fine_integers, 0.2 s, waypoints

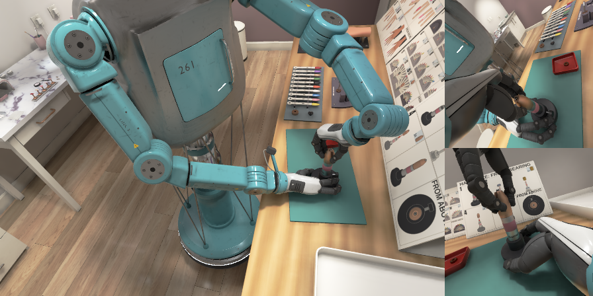R 439 127 21, 3 86 -51, 99 3 11, 67, tips 18 14 125, 22 91 128, 6 101 126. L 449 128 124, 0 0 -100, 100 -7 0, 16, tips 9 -30 124, 24 -62 125, 7 -59 125. Base. Camera 663 -383 719, -56 42 -71, 70 70 -14
43920,12701,2099,-15347,-16921,-9887,6735,1781,1373,12474,2203,9114,12778,551,10103,12555,44855,12842,12420,-22977,-21392,69,1583,918,-2964,12363,2370,-6151,12526,685,-5942,12513,0,0,0

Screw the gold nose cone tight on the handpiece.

43924,12678,2098,-15351,-16883,-9779,5246,1876,4273,11774,1799,8202,12779,834,7835,12464,44886,12878,12407,-23020,-21367,40,1932,909,-2777,12377,2416,-6421,12539,702,-6184,12512,2,0,1
